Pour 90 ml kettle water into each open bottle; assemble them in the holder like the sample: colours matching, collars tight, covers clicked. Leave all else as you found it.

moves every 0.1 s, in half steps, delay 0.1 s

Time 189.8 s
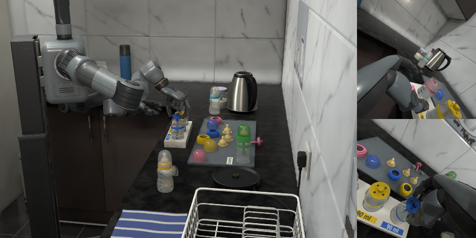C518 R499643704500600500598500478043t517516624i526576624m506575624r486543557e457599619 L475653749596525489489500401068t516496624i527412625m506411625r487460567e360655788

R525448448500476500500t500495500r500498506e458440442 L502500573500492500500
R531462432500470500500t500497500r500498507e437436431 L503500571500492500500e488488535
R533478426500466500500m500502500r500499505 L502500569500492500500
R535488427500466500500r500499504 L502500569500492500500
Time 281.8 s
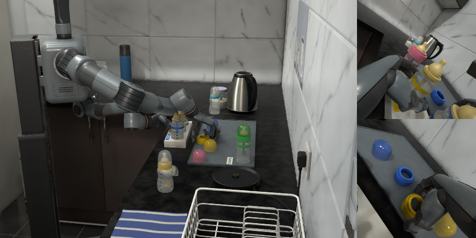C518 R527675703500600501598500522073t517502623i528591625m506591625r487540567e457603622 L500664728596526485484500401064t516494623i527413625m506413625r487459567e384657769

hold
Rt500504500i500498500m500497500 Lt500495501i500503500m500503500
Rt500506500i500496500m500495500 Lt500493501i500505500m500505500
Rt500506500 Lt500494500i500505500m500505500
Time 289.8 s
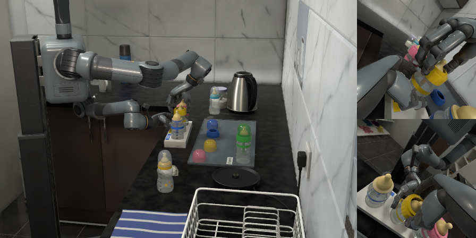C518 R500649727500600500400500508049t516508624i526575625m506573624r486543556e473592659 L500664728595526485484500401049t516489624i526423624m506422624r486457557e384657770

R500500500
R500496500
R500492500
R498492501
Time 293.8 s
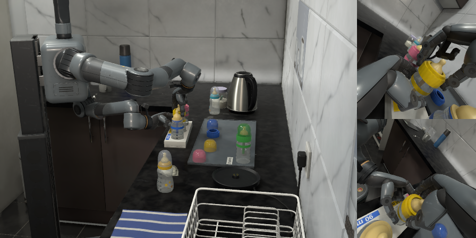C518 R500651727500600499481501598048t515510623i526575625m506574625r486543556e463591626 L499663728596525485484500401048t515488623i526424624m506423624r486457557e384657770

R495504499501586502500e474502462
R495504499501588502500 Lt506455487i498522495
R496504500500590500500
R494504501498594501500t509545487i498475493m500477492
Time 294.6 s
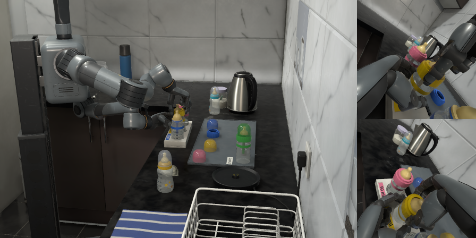C518 R501651727501600501593499538048t516510624i526576625m506574625r486543556e461605628 L499663728596525485484500401048t516488623i526424624m506423624r486457557e383657770

R493504504498600504500e527542591
R493504504498598504500e523536596
R491502505498576504500
R492502507499536503500
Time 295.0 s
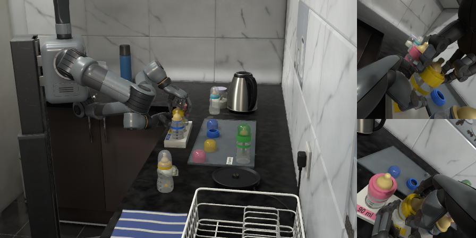C518 R501651726501600501594499467048t517510624i526576625m506574625r486543556e465612646 L499664729596525485484500401048t516488623i526424624m506423624r486457557e384657770

hold
R493502504
hold
R501500502500500500500
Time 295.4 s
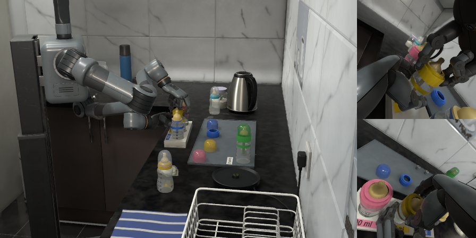C518 R500651726502600500591499458048t518511624i526576625m506574625r486543556e465613647 L499664729596526485485500401048t517488623i526424624m506423624r486457557e384657770

hold
hold
hold
R500500500500500500500t504544487
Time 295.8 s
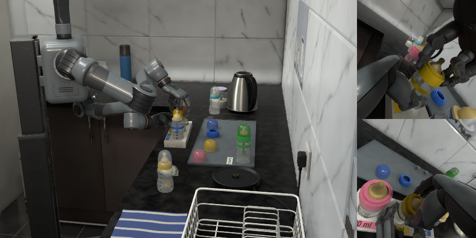C518 R501651726502600500591498458048t518510624i526576625m506574625r486543556e465613647 L499664729596526485485500401048t517488623i526424624m506423624r486457557e384657770

hold
hold
hold
hold
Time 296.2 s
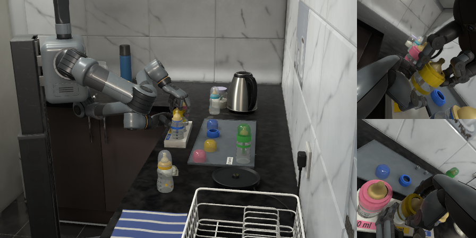C518 R501651726502600500591498458048t517510624i526576625m506574625r486543556e465613647 L499664729596526485485500401048t516488623i526424624m506423624r486457557e384657770

R500500500
hold
hold
hold
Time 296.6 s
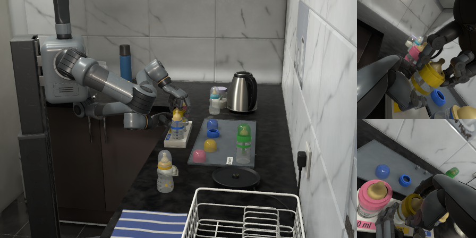C518 R501651726502600500591498458048t517510623i526576625m506574625r486543556e465613647 L499664729596526485485500401048t516488623i526424624m506423624r486457557e384657770

Rt502528495i499484497m500486496
Rt500505500i500497500m500497500
Rt500499500i500501500m500501500
Rt500499500i500501500m500501500
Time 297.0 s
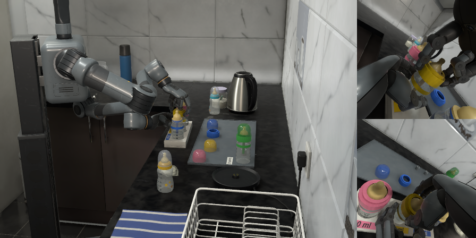C518 R501651726502600500591498458052t517508624i526577625m506576625r486543556e465613647 L499664728596526485485500401048t516488623i526424624m506423624r486457557e384657770

Rt500499500i500501500m500501500
Rt500498500i500502500m500501500
Rt500496499i501506499m500507499r500499503
Rt500495500i501511499m500513499r500498506
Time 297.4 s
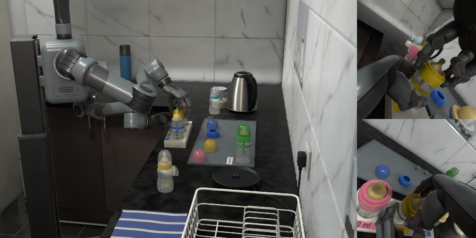C518 R501651726502600500591498458056t517507623i527580625m506578625r486543556e465613647 L499664728595526485484500401048t516488623i526424624m506423624r486457557e384657770

Rt500498500i501508500m500511499r500497507
Rt500501500i500503500m500504499r500498506
R498500501499492503500i500499500m500499500r500499504
R494500506500470504500r500500503
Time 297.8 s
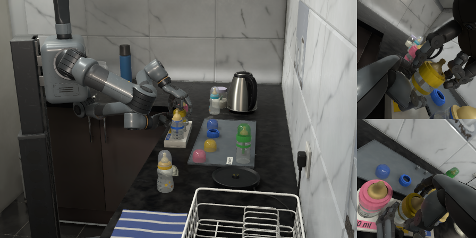C518 R501651726502600500591498459068t517505623i527589625m506589624r487540564e465613646 L500664728595526485484500401048t516488623i526424624m506423624r486457557e384657770

R492502507499442503500i500499500
R494502501500416500500e486464422
R497500499500398500500
R497500499501390502500
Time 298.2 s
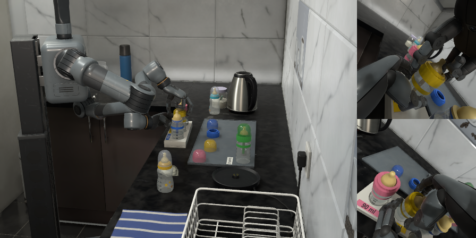C518 R500651727500600500600500506066t517505623i527588625m506588625r487540567e462606632 L500664728595526485484500401048t516488623i526424624m506423624r486457557e384657770

R497500499503390501500
R499498498502392499500e481442446
R500498500502396499500
R502498499503408501500e506438491
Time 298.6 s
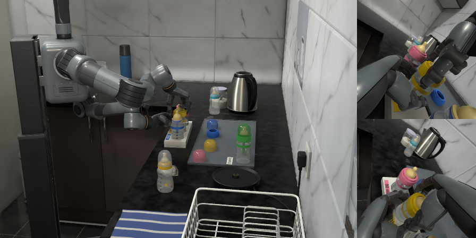C518 R499651727500600499564501577066t517505623i527588625m506588625r487540567e459595621 L500664728595526485484500401048t516488623i526424624m506423624r486457557e384657770

R503500498501414502500
R506498499500416500500
R503498501502414499500
R501498502502410499500
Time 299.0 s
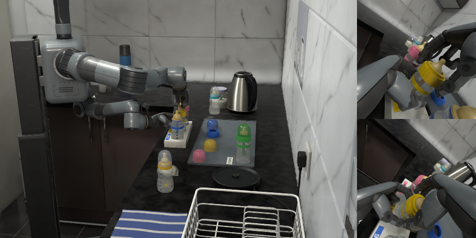C518 R500651727500600499504501600066t517505623i527588625m506588625r487540567e463588625 L500664728595526485484500401048t516488623i526424624m506423624r486457557e384657770

R501498502500402500500
R501498502498394501500
R501500502498390501500e537510597
R501500502497388499500
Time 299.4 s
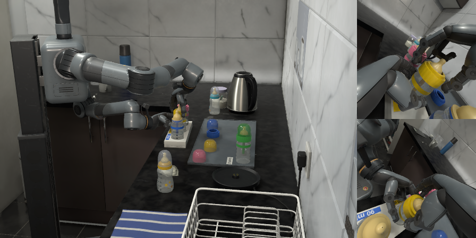C518 R500651727500600500428500569066t517505623i527588625m506588625r487540567e470592641 L500664728595526485484500401048t516488623i526424624m506423624r486457557e384657770

R500500500497390499500e526490606
R500500500497402499500
R500500500497440499500
R499500498497478499500
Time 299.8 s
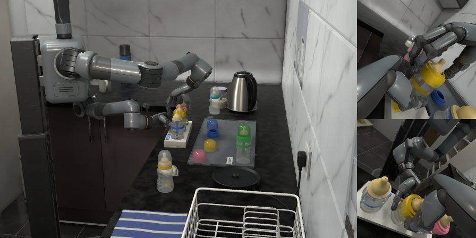C518 R500651727500600501400500510066t517505623i527588625m506588625r487540567e473591659 L500664729596526485484500401048t516488623i526424624m506423624r486457557e384657770

R501500497t499501501
hold
Rt499505500i500496500m500497500
Ri499495500m500495500
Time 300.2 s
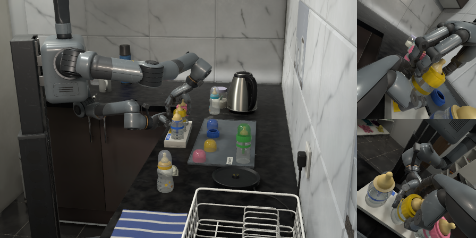C518 R500651727500600500400500508065t517506624i527587625m506588625r487540567e474591659 L500664728596526485485500401048t516488623i526424624m506423624r486457557e384657770

Rt500499500i499495500m500495500
Ri500495500m500495500
Ri500495500m500495500
Ri500495500m500495500
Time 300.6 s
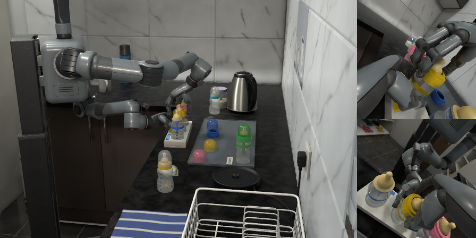C518 R500651727500600500400500508058t516505624i527580625m506580625r487540567e474591659 L500664728595526485484500401048t516488623i526424624m506423624r486457557e384657770

Ri500495500m500495500
Ri500495500m500495500
Ri500498500m500495500
Rm500499500 Lt506456487
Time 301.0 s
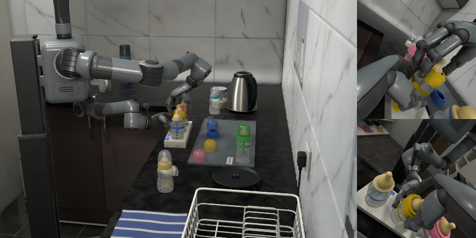C518 R500651727500600500400500508054t516505624i526576625m506575625r487540567e474591659 L500664728595526485484500401048t516488623i526424624m506423624r486457557e384657770

Rt501518499i499492499m500493498r500500499
Rt502535495i499484497m500486495r500500497
R500500500500506500500t504544490i498479494m500480492
R500500500500524500500r500500497
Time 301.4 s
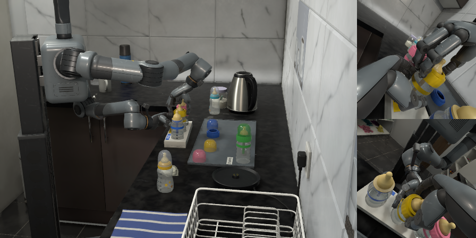C518 R500651727500600500400500508050t516508624i526575625m506574624r487540565e474591659 L500664728595526485484500401048t516488623i526424624m506423624r486457557e384657770

R499500498500546500500t505544489i498475494m500477492r500500497e497496460
R499500498500570500500r500500497
R499500498501590502500r500500497
R499500498503598501500e475492405
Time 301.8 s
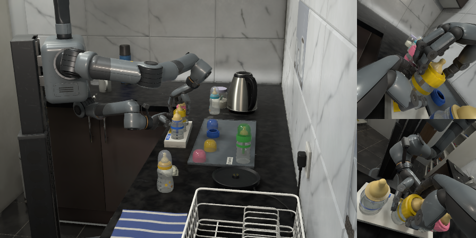C518 R500651727500600499417501555049t515508624i526574625m506574625r487540560e472591647 L500664728595526485484500401048t516488623i526424624m506423624r486457557e384657770

R498500497503598501500t506545488r500501497
R496500498501600502500
R496502498501596502500
R496502498501590502500t508544488r500501499
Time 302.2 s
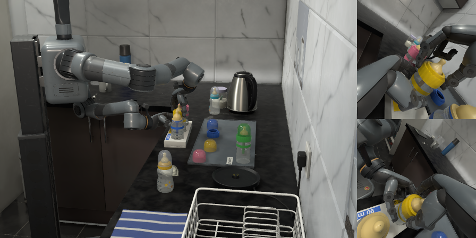C518 R500651727500600499466501594049t514509624i526574625m506574625r487541558e465587629 L499663728595525485484501401048t516488623i526424624m506423624r486457557e384657770

R496502498501584502500
R495504499501582502500
R495502499501580502500e481518476
R492504498499584503500
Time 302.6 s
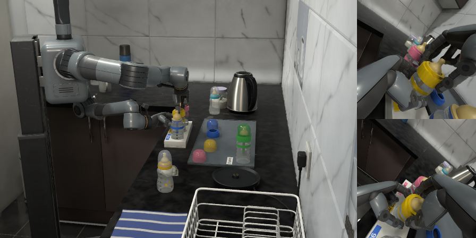C518 R500651727500600500529500596049t515509624i526575625m506574625r487542557e461586622 L499663728596525485484501401048t516488623i526424624m506423624r486457557e384657770

R493504500498590501500
R493504500498596501500
R493504500499600503500e517544536
R493504500498600504500
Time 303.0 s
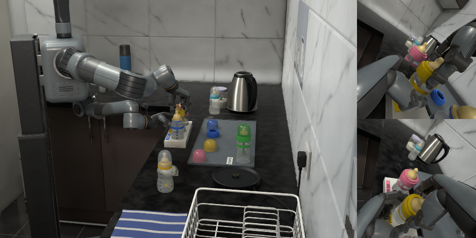C518 R501651727501600501582499557049t516510624i526575625m506575625r487542557e461596624 L499663728596525485484500401048t517488623i526424624m506423624r486457557e384657770

R494504501498600504500
R492504502498598504500
R492504502498598504500e525540592
R491502505499582505500e518530580
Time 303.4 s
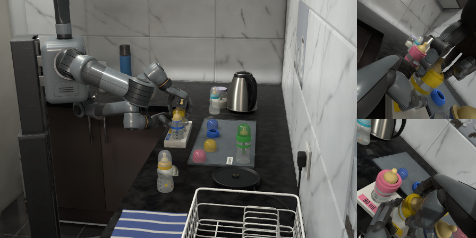C518 R501651726502600501597498477049t517510624i526575625m506574625r487542557e466605640 L499664728596526485484500401048t517488623i526424624m506423624r486457557e384657770

R491502505499546505500
R491502505
Rt505543489i498474492r500501499
hold
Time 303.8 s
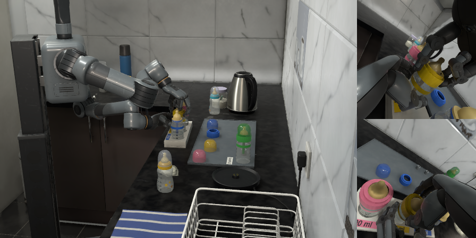C518 R501651726502600500591499458049t517510624i526576625m506574625r487542557e467607646 L499664729596526485485500401048t517488623i526424624m506423624r486457557e384657770

R500500500500500500500
hold
hold
hold
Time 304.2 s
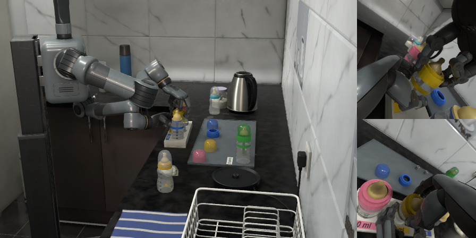C518 R501651726502600500590498457049t517509624i526575625m506574625r486543556e467607646 L499664729596526485484500401048t517488623i526424624m506423624r486457557e384657770

hold
R500500500500500500500 Lt504455487
hold
hold
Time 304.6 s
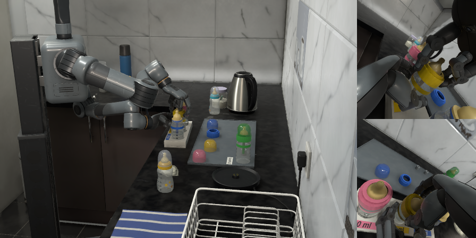C518 R501651726502600500590498457049t517509624i526575625m506574625r486543556e467607646 L499664729596526485484500401048t517488623i526424624m506423624r486457557e384657770

hold
R500500500
hold
hold
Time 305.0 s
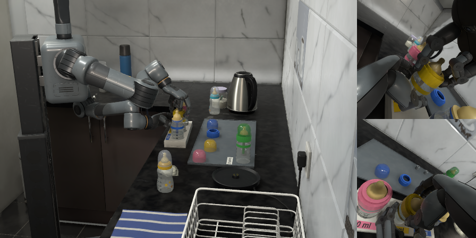C518 R501651726502600500590498457049t517509624i526575625m506574625r486543556e467607646 L499664728596526485484500401048t517488623i526424624m506423624r486457557e384657770

hold
hold
Rt501523497i499487497m500488496
Rt499500500i500499500m500499500
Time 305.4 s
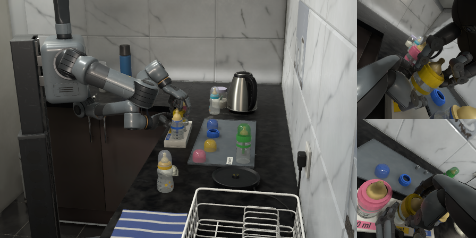C518 R501651726502600500590498457049t517509624i526575625m506574625r486543556e467607646 L499664728596526485484500401048t517488623i526424624m506423624r486457557e384657770

Rt500499500i500501500m500501500
Rt500499500i500502500m500501500
Rt500499500i500502500m500502500
Rt500498500i500502500m500502500
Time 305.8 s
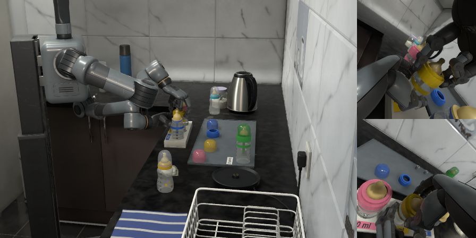C518 R501651726502600500590498457054t517506624i526578625m506576625r486543556e467607646 L500664728596526485485500401048t517488623i526424624m506423624r486457557e384657770

Rt500496500i501507500m500509500r500499504
Rt500497500i501511499m500513499r500497506
Rt500499500i501508500m500509500r500497507
Rt500502500i500503500m500503500r500499506
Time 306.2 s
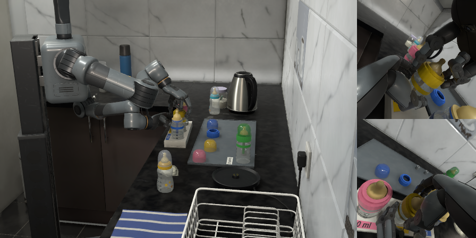C518 R501651726502600500590498457067t517503624i527587625m506587625r487541561e467607646 L500664728595526485484500401048t516488623i526424624m506423624r486457557e384657770

R498500501499486503500m500499500r500500504
R492500507500464504500i500499500
R490502506499436503500r500500501
R492502502501410502500r500500501e481462423
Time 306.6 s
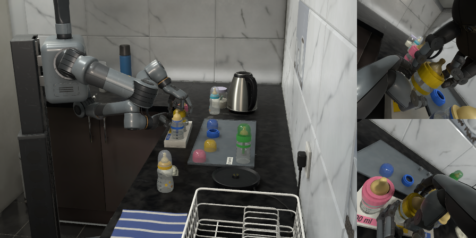C518 R500652727500600500597500475066t517505624i527588625m506588625r487540566e466605640 L500664728595526485484500401048t516488623i526424624m506423624r486457557e384657770

R497498499503396501500e472456412
R499498498502390499500
R497498499502390499500e472450435
R498498501502390499500
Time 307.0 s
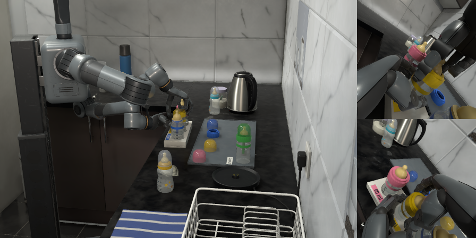C518 R499652727499600499587501550066t517505624i527588625m506588625r487540567e461595624 L500664728595526485484500401048t516488623i526424624m506423624r486457557e384657770

R502498499502398499500e496432481
R504498500503412501500 Le500500500
R506498499503420501500
R504498500500422500500
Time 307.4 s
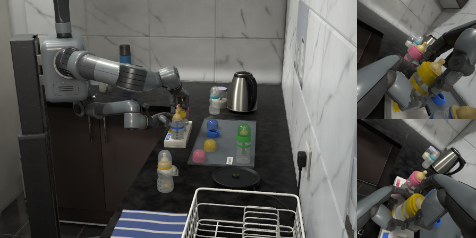C518 R499652727500600499532501595066t517505624i527588625m506588625r487540567e461584623 L500664728596525485484500401048t516488623i526424624m506423624r486457557e384657770

R503494501500420500500e522492533
R501498502500416500500
R499498503500406500500e532522560
R499498503500396500500
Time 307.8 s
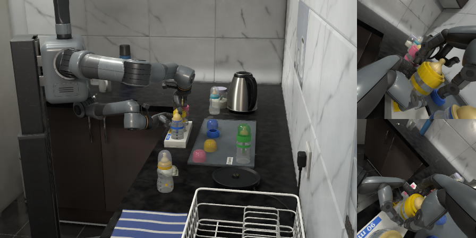C518 R500652727500600499463501593066t517505624i527588625m506588625r487540567e467585632 L500664728595526485484500401048t516488623i526424624m506423624r486457557e384657770

R502498503500390500500
R501500502497388499500e531512601
R500500500497390499500
R500498500497398499500
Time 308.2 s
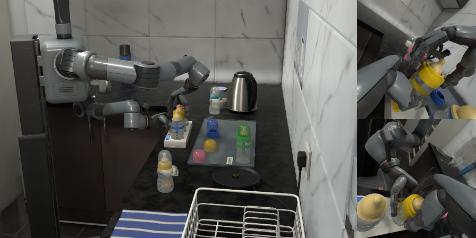C518 R500652727500600500411500545066t517505624i527588625m506588625r487540567e473589652 L500664728595526485484500401048t516488623i526424624m506423624r486457557e384657770

R502498499497436499500
R502500499497476499500
hold
hold
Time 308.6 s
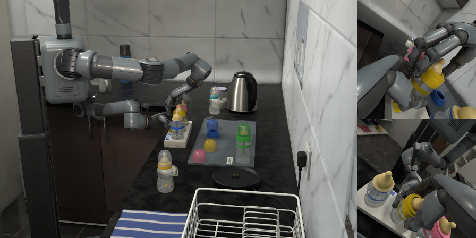C518 R500652727499600500400499508066t517505624i527588625m506588625r487540567e474590660 L500664729595526485485500401048t516488623i526424624m506423624r486457557e384657770

hold
hold
Rt500505500i500496500m500495500
hold
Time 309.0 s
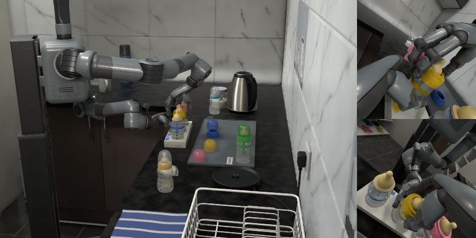C518 R500652727500600500400500508064t517506624i527587625m506586625r487540567e474590660 L500664728595526485484500401048t516488623i526424624m506423624r486457557e384657770

Rt500505500i500496500m500495500
Rt500499500i500496500m500495500
Ri500495500m500495500
Ri500495500m500495500
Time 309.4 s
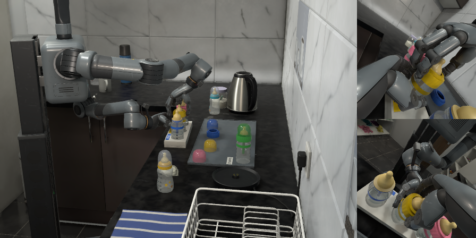C518 R500652727500600500400500508057t517508624i527582625m506580625r487540567e474590660 L500664728595526485484500401048t516488623i526424624m506423624r486457557e384657770

Ri500495500m500495500
Ri500495500m500495500
Ri500495500m500500499
Rt500509500m500496499
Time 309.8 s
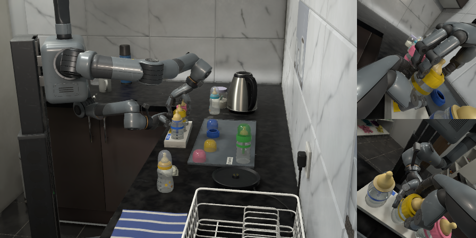C518 R500652727500600500400500508054t517506624i526577625m506576625r487540567e474590660 L500664728595526485484500401048t516488623i526424625m506423624r486457557e384657770

Rt501526497i499490498m500489497r500500498
Rt503541491i499482495m500481494r500500497
R500500500500508500500t503544489i498479495m500479493r500500497
R500502500500522500500t504544488i498477494m500476492r500500497e499494482
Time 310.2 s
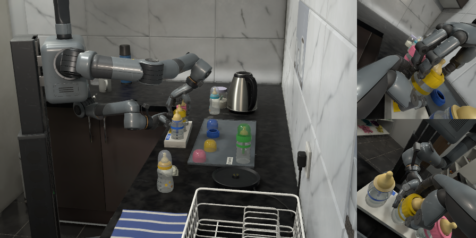C518 R500652727500600499400500509049t517510624i526576625m506576624r487540564e474590659 L500664728595526485484500401048t516488623i526424625m506423624r486457557e384657770

R500502500500548500500t504544488r500500497
R500502500500578500500i498477494r500500497
R499504498503598501500t505544488r500500497e482496408
R499504498503604501500
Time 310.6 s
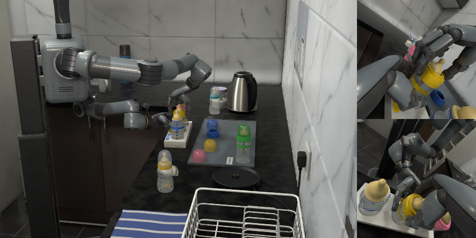C518 R500652727500600499414501550049t516510624i526575625m506576624r487540561e472588646 L500664728595526485484500401048t516488623i526424625m506423624r486457557e384657770

R499502498501604502500r500501497
R497504499501604502500e465470416
R496504498501598502500
R496504498501584502500r500501499
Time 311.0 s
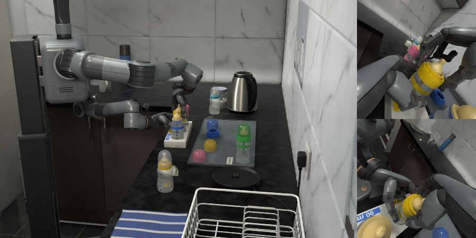C518 R500652727500600499474501597049t515510624i526575625m506576625r487541557e465583629 L500664728595526485484500401048t516488623i526424625m506423624r486457557e384657770

R496504498501576502500
R495504499501566502500
R493504500501554502500t508544488r500501500
R495504499500548500500
